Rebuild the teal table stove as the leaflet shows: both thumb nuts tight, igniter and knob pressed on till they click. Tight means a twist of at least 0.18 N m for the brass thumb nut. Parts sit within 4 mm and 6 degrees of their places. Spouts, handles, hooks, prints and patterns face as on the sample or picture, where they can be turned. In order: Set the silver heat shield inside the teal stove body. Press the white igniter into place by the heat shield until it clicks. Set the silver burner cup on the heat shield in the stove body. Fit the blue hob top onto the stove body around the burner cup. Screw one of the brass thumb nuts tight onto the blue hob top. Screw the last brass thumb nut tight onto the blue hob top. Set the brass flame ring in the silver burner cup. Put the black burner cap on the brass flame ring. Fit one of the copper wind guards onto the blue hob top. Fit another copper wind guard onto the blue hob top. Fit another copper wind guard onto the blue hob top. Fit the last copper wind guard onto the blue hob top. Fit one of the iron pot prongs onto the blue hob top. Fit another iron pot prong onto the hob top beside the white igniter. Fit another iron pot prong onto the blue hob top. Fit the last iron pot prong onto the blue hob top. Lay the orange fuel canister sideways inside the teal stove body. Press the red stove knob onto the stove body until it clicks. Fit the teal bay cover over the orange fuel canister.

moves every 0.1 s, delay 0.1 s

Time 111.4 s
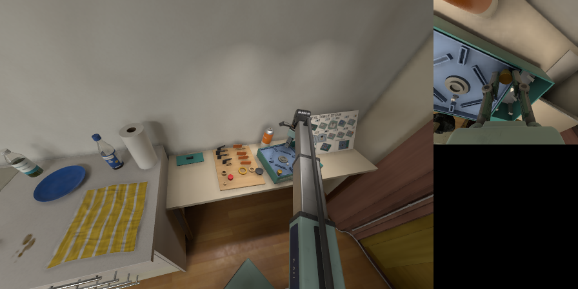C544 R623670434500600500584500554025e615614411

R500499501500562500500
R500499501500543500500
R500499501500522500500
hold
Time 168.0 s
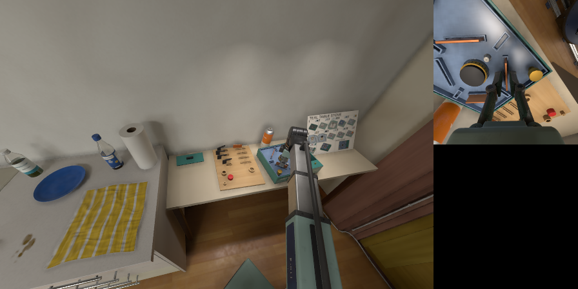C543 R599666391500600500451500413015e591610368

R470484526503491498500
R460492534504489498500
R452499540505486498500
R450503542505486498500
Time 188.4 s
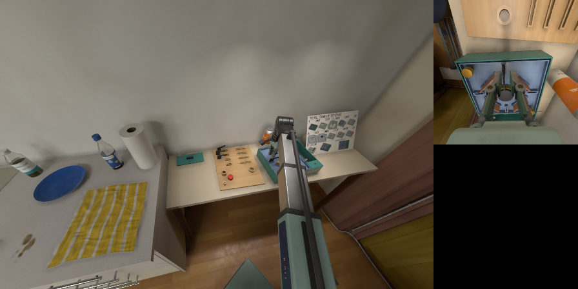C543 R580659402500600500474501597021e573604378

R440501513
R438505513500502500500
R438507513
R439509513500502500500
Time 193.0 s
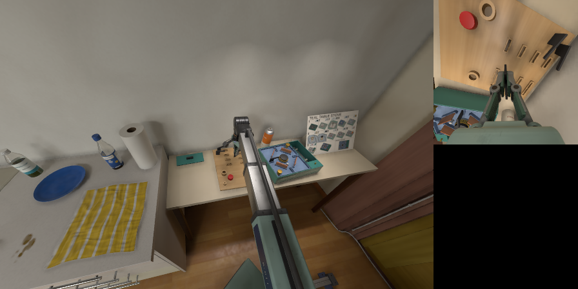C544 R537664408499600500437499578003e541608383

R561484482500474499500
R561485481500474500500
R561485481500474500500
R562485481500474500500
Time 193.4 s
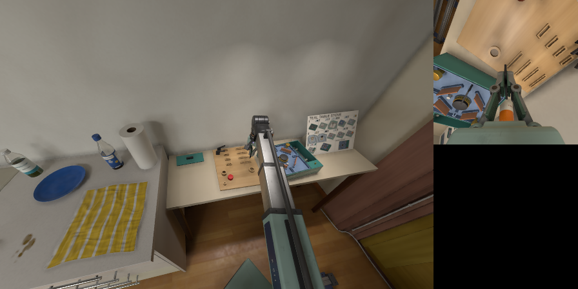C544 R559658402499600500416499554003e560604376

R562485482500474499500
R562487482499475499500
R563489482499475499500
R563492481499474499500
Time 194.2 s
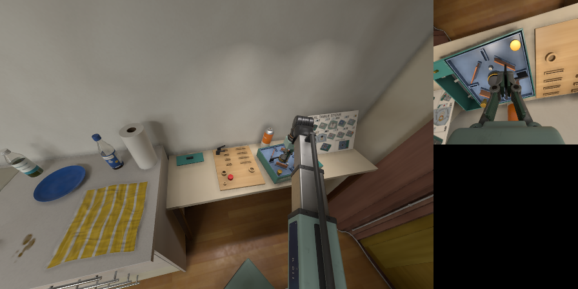C543 R604653388500600500400500494003e598601365

R527532492500483500500
R514530496500489499500
R505519498500494499500
hold
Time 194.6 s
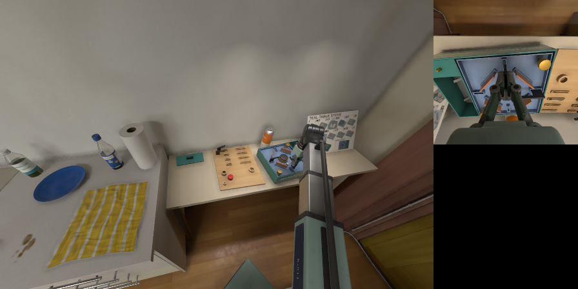C544 R613664386500600499403500474003e604610363

hold
hold
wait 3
R499501500
R499502500501500501500
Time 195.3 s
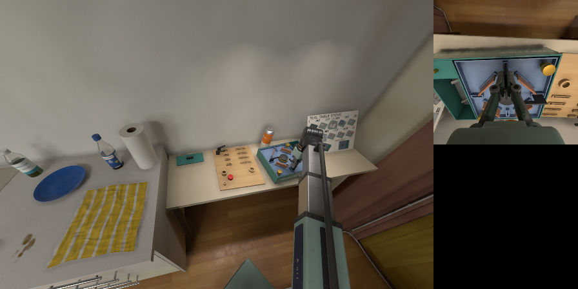C544 R613665385501600499404500473003e604610363

R500503500
R500504500
R500505500
R500506501
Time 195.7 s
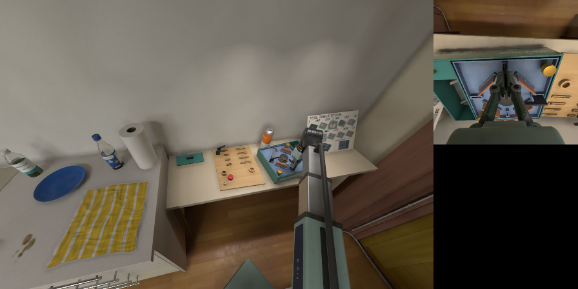C544 R613667385500600500404500473003e604611362

R500506500
R500507500
R500506500
R500504500
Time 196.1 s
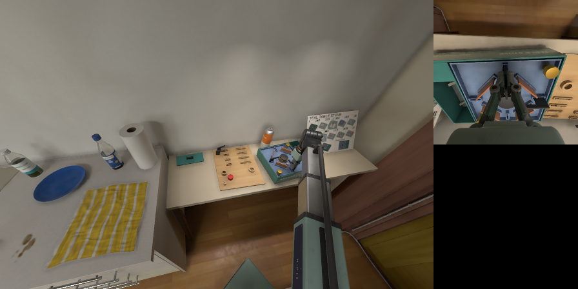C544 R613669386500600500404500473003e604613363

hold
hold
R500501500500500501510
hold
hold
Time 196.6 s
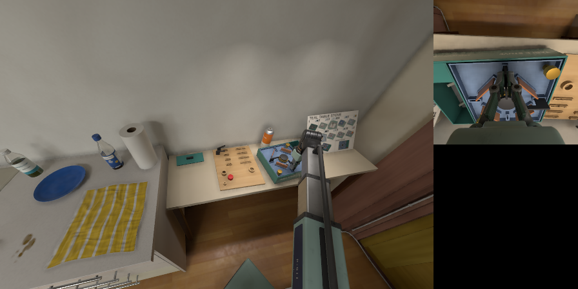C544 R613669386499600500404499473016e604614363

hold
R500500500
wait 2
R500490500
R499479500
R494471502500497500500
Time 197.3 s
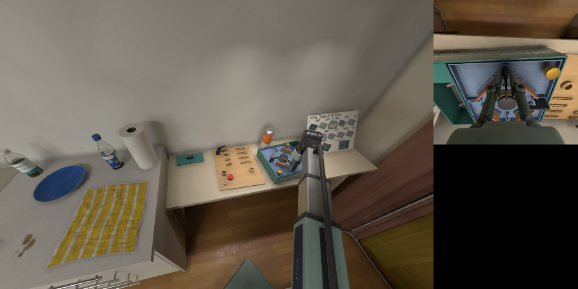C544 R613668385499600500404499473016e604611363

R486471506500494500500
R471477512500488500500
R456485517500484500500
R445492520500481500500
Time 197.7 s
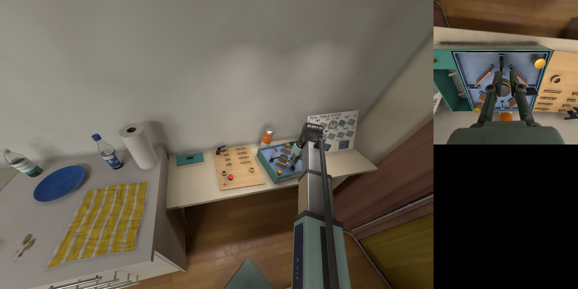C543 R607658388499600500407499464016e597604366

R442498522500481500500
R441502522500480500500
R441505522500480500500
R441506522500479500500
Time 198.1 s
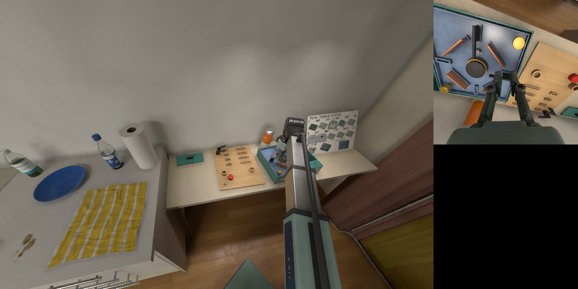C544 R586657396500600500418499443016e578604373

R441507523500479500500
R441507523500479500500
R441507522500480500500
R441507522500480501500
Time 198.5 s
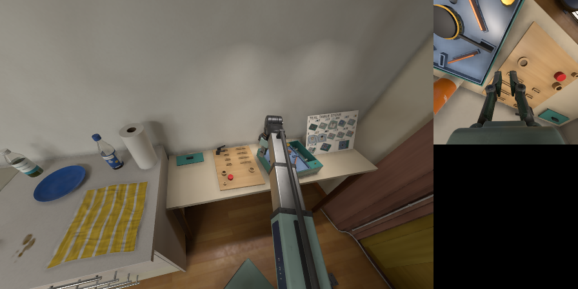C544 R565660404500600499436500424016e560606381

R441507522500480501500
R441507522500480500500
R441507522501480500500
R441508522501480500500
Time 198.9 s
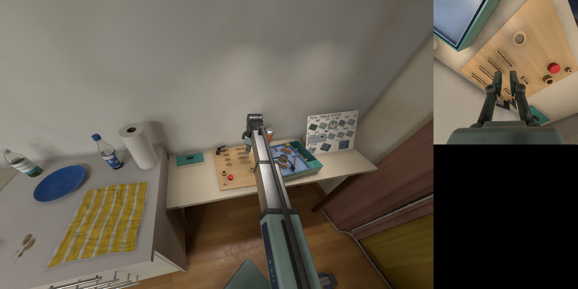C544 R543662412501600499457499410016e541608389

R442508522501480501500
R441509522500479501500
R442509522500479500500
R443510522500480500500
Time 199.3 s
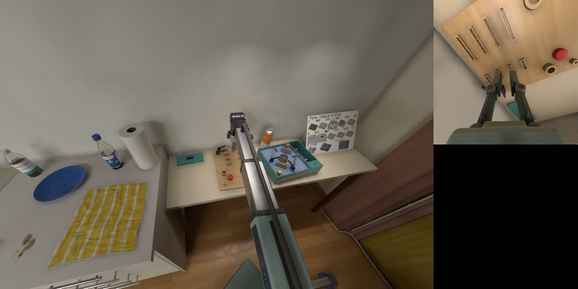C543 R522665420500600500481500402016e523610396

R448510520500482500500
R459511515500487501500
R472511510500492501500
R486507505
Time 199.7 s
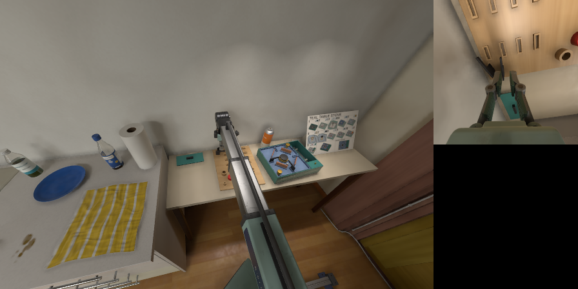C544 R505669426501600500501500400016e509614403

R494503502
hold
hold
hold
hold
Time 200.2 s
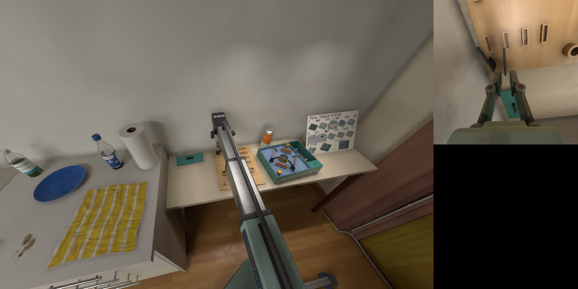C543 R502670427500600500503500400016e508615403

hold
R501512501
R501523501
R501531501
R500529500
R500519500
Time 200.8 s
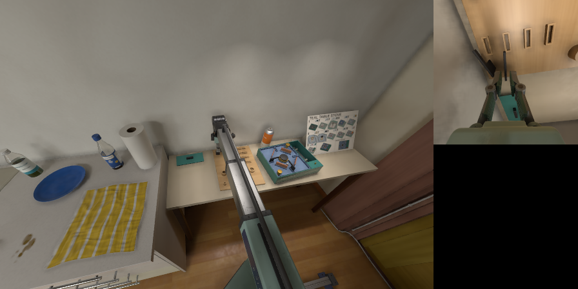C544 R503678428500600500503500400016e508622403

hold
hold
hold
R500500500500499500484
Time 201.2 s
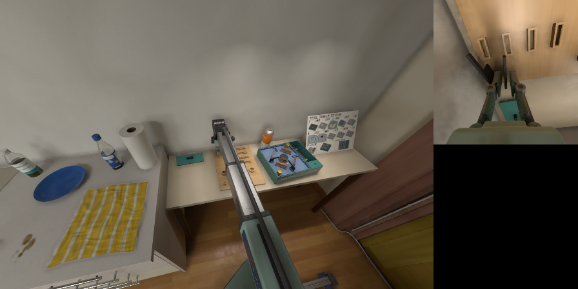C543 R503682428500600500503500400016e508625403

hold
hold
hold
hold
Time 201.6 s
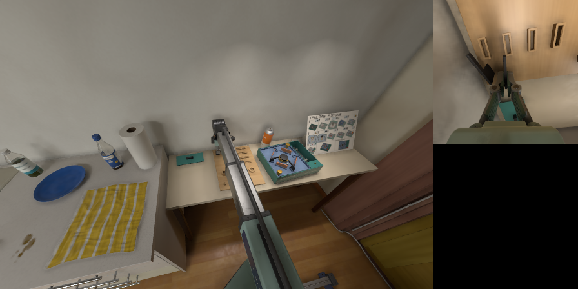C544 R503682428500600500504500400003e508625403

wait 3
R503490500500502500500
R509481500500505500500
R522473500500511500500
R535473499500515500500
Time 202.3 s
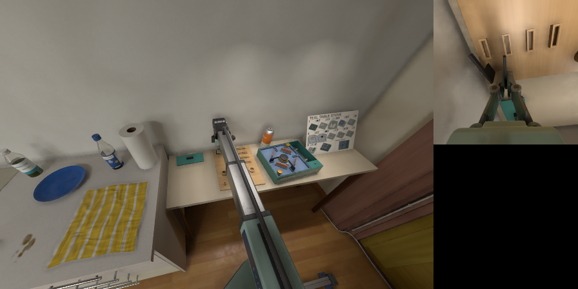C543 R505678428500600500500500400003e511620403

R546476500500519500500
R551479499500520500500
R553483500500521499500
R554485499500521499500
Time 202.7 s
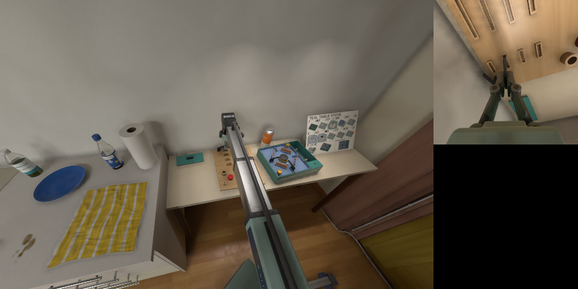C544 R521669427500600500477500403003e526613403

R555486499500521499500
R555487499500521500500
R555488500500520500500
R555489500500520500500
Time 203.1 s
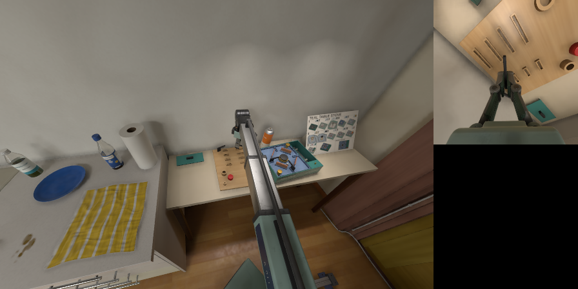C544 R540664427500600500453500412003e543609402

R556490500500520500500
R556489500500521500500
R555490499500521499500
R555491499500521499500
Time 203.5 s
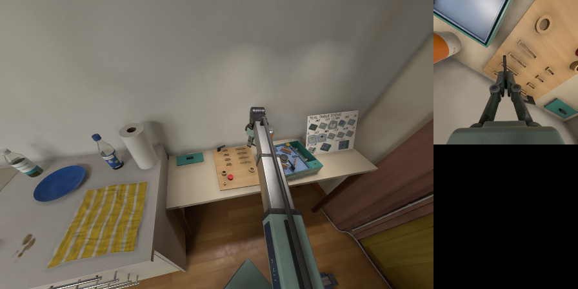C544 R560660427500600500432500427003e561605402

R555492499500520499500
R556493500500520500500
R556496500500520500500
R556499500500520500500
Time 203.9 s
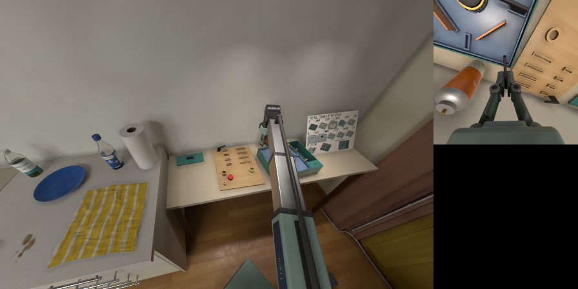C543 R580658427500600500416500446003e579603403

R553506499500519500500
R547512500500518500500
R533518500500514499500
R520521500500509499500
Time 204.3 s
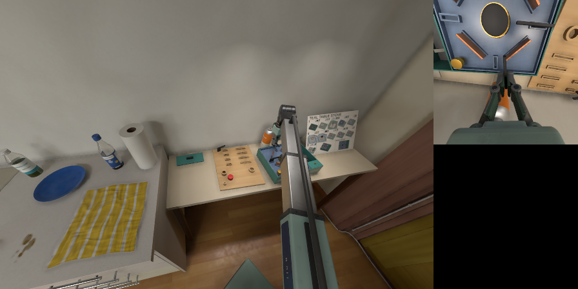C543 R599660427499600500405499468003e594606403

R508515499500505499500
R503507500
hold
hold
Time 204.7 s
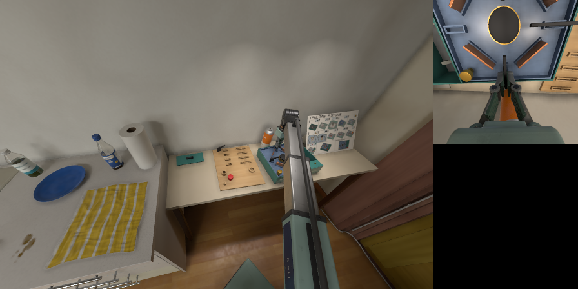C543 R602665427500600500404500474003e595610403

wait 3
R500501499
R500503499501499501500
R500504499
R500505500
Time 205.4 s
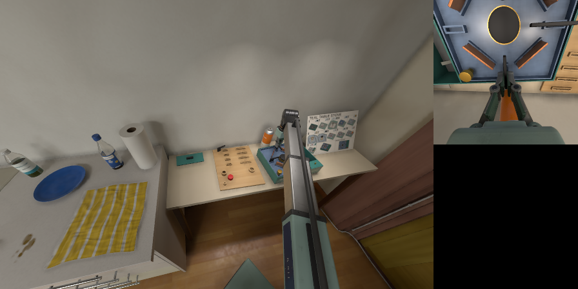C544 R602666427500600500404500473003e596610402

R500505500
R500506500
R500506500
R500506500
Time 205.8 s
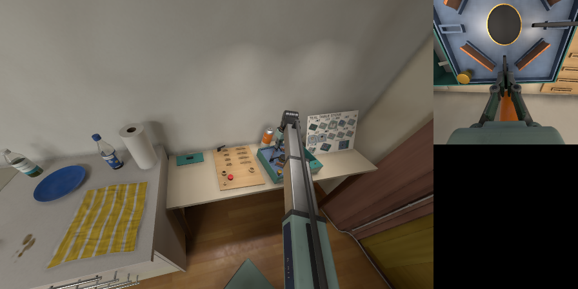C544 R602668427500600501404500473003e596612402

R500505500
hold
hold
hold
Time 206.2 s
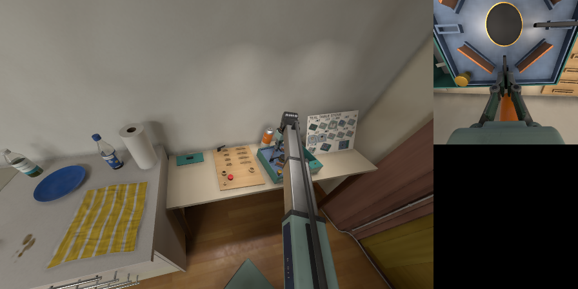C543 R602669427500600501404500473003e596613402

R500501500500500501510
hold
hold
hold
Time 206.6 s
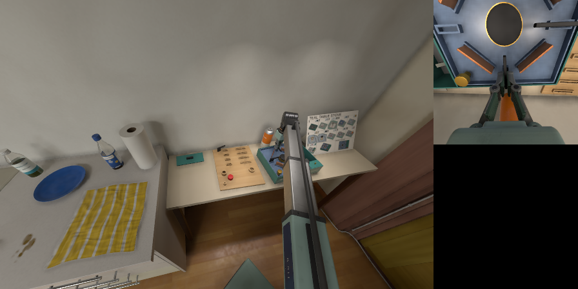C544 R602669427499600501404499473015e596614402

hold
hold
hold
R500498500
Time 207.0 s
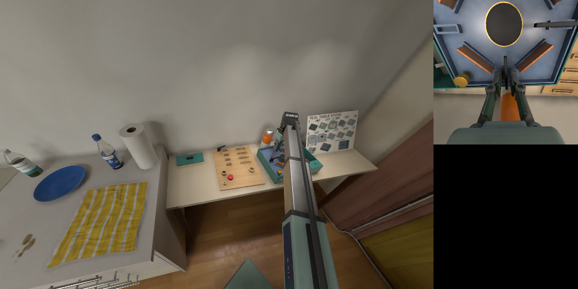C544 R602669427499600501404499473016e596614402

R500489500
R499479500500499499500
R493473500500495499500
R484474501500489499510
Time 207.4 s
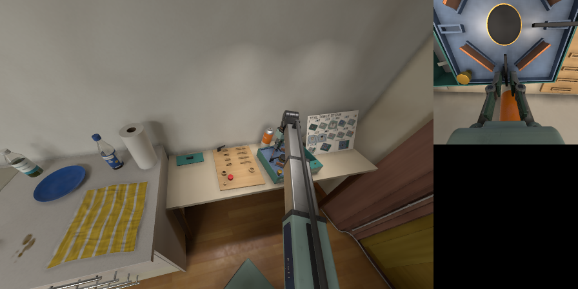C543 R602665427499600501404500472016e595608402

R468481502501481498500
R453488503501474497500
R442495504502469496500
R439500505502467496500
